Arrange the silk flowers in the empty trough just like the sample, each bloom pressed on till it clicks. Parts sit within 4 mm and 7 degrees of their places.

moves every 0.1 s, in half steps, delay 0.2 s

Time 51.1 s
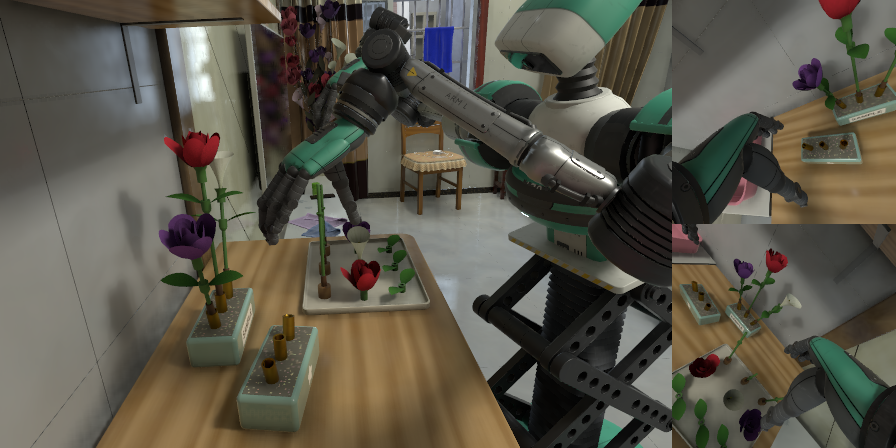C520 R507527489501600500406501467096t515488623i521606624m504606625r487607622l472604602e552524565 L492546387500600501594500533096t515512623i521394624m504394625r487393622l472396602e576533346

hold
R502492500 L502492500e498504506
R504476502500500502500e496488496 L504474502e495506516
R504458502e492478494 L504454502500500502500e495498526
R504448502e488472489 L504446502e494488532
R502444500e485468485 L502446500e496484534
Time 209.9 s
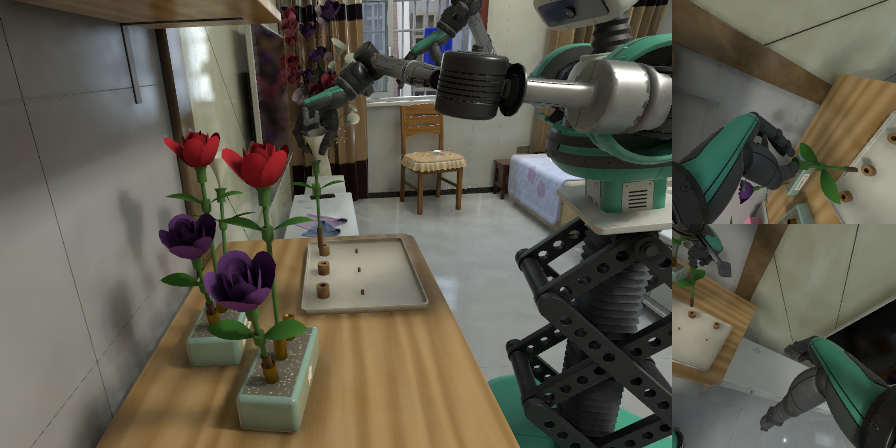C520 R560511562501600500402501519096t515488623i521606624m504606625r487607622l472604602e632516604 L488539486481591463596509473011t517474624i523452624m506443626r490457556l478459551e552505417

L496482394488512498500
L491480393488510500500
L486480395488510500500
L484480394488510500500
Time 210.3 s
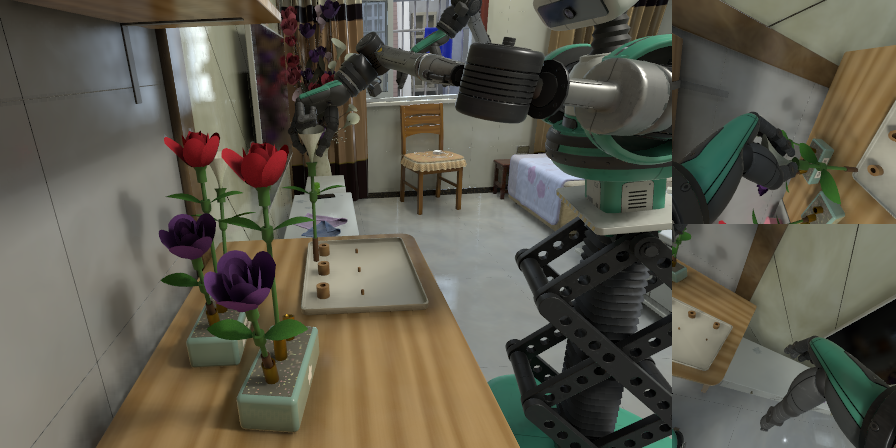C520 R560511562501600500402501519096t515488623i521606624m504606625r487607622l472604602e632516604 L486535463477587457593507464011t517474624i523452624m506443626r490457556l478459551e556504398

L484482394488512498500e535498433
L484484394488510498500e539498435
L485490400492506501500e537502443
L488500411496504499500e536506449
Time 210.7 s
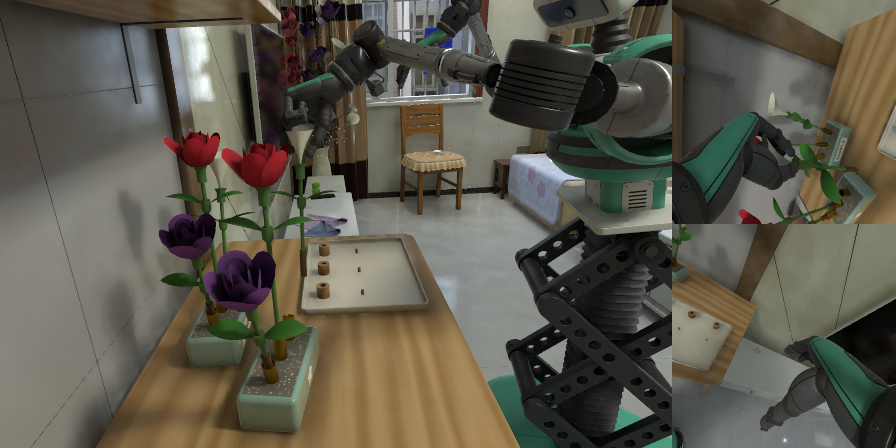C520 R560511562501600500402501519096t515488623i521606624m504606625r487607622l472604602e632516604 L483531441474584452590503456011t517474624i523452624m506443626r490457556l478459551e564504383

L491506432498502500500
L493512454
L495510479
hold
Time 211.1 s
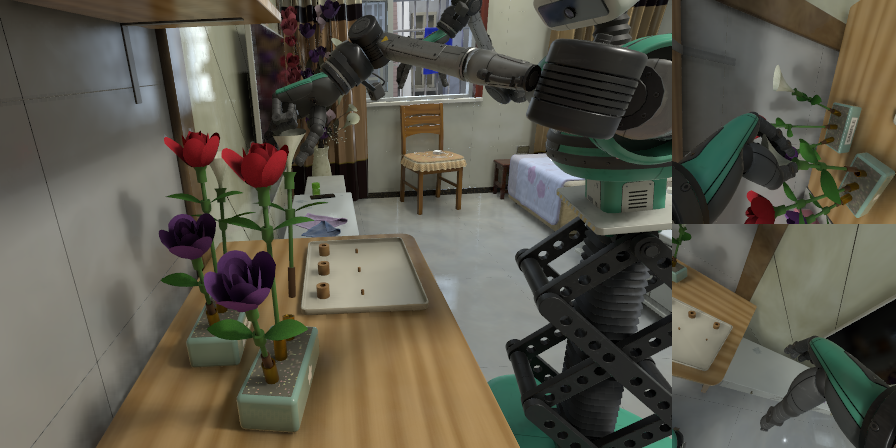C520 R560511562501600500402501519096t515488623i521606624m504606625r487607622l472604602e632516604 L481532427473583451589502454011t517474624i523452624m506443626r490457556l478459551e569505376

hold
hold
hold
hold
L500502498
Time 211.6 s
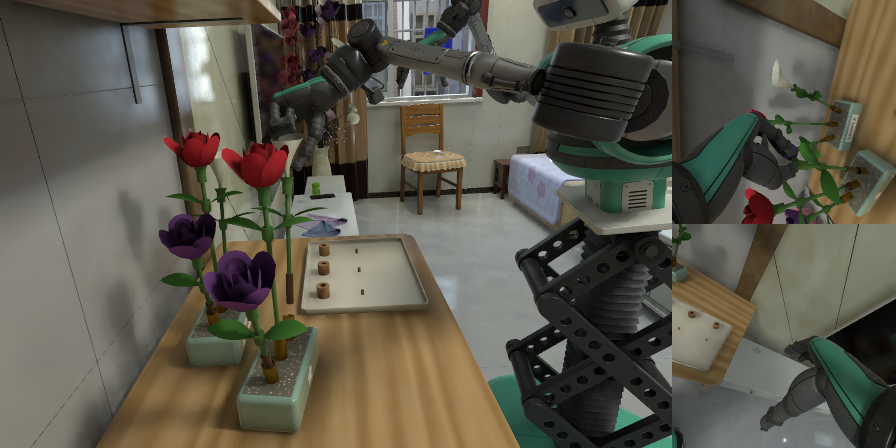C520 R560511562501600500402501519096t515488623i521606624m504606625r487607622l472604602e632516604 L480533425473583451589502455011t517474624i523452624m506443626r490457556l478459551e570506374

L500504498
L499508496
L497508493
L497510491
L499508494
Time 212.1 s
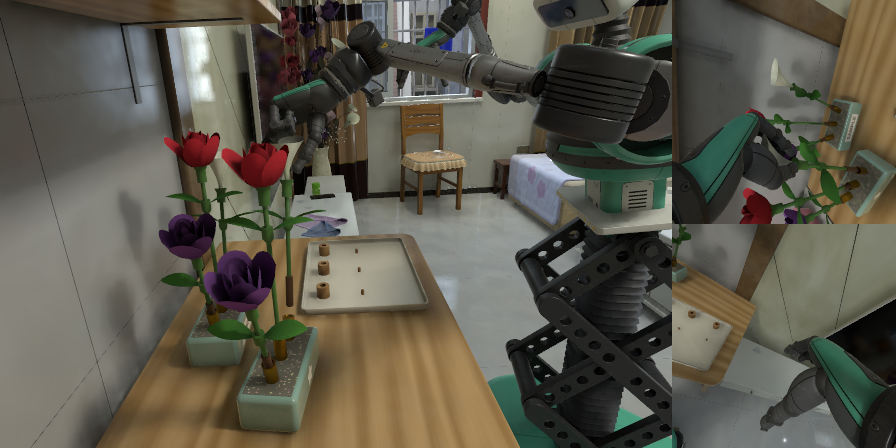C520 R560511562501600500402501519096t515488623i521606624m504606625r487607622l472604602e632516604 L480534424473583451589502455011t517474624i523452624m506443626r490457556l478459551e570507374

L501510496
L500510498
L500510498
L500510498
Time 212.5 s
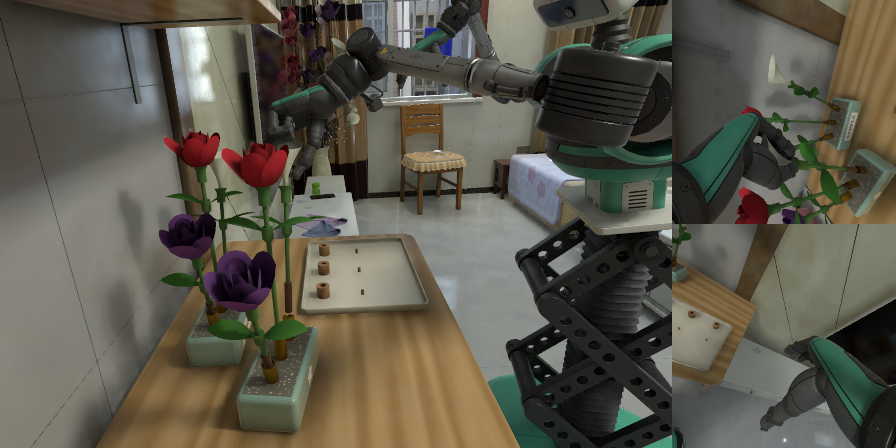C520 R560511562501600500402501519096t515488623i521606624m504606625r487607622l472604602e632516604 L480536423473583451589502455011t517474624i523452624m506443626r490457556l478459551e571508373

L501510496
L501510496
L500508498
L500510500
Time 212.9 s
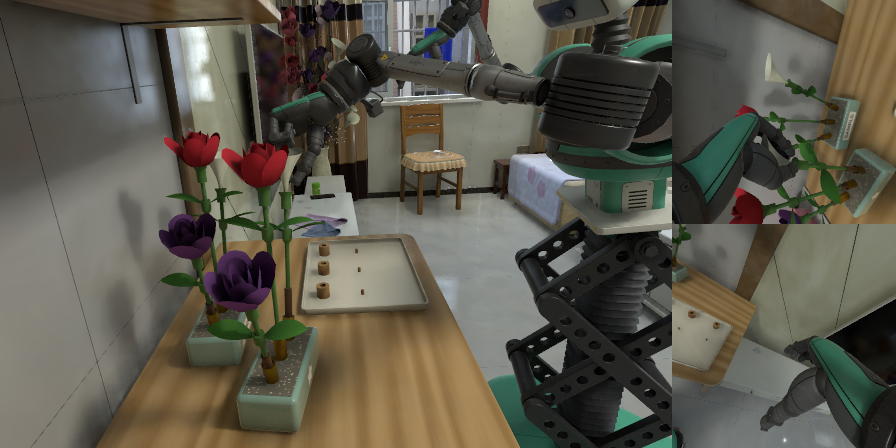C520 R560511562501600500402501519096t515488623i521606624m504606625r487607622l472604602e632516604 L480538423473583451589502455011t517474624i523452624m506442626r490457556l478459551e571508373

L500510500t499490498m500510496
L500510498498500502500
L502510498498498502500
L502512500
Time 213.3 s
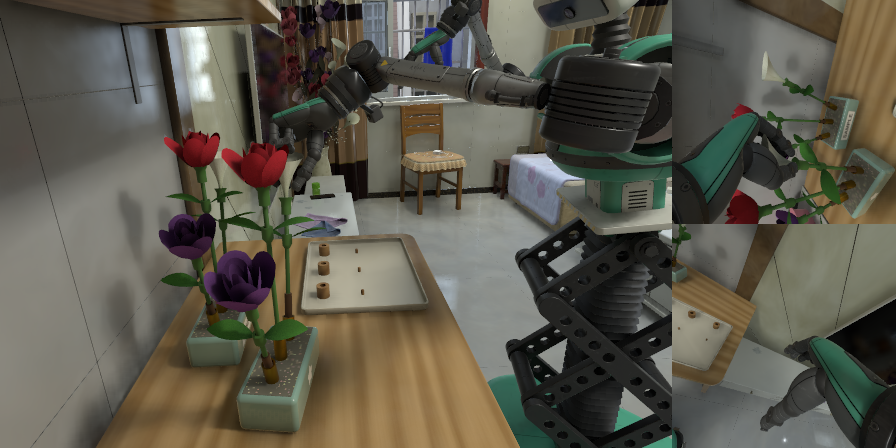C520 R560511562501600500402501519096t515488623i521606624m504606625r487607622l472604602e632516604 L480541422472582450589503455011t517474624i523452624m507443626r490457556l478459551e571509372

L500512500
L500510500500498502500
L500510498
L500510498
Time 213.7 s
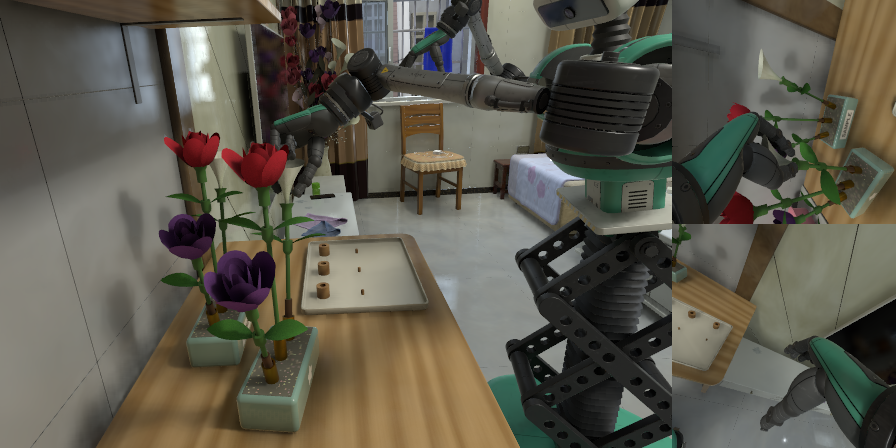C520 R560511562501600500402501519096t515488623i521606624m504606625r487607622l472604602e632516604 L480543422472582449590503456011t517474624i523453624m507443626r490457556l478459551e571510372

L500510498
L500510498
L500500500
hold
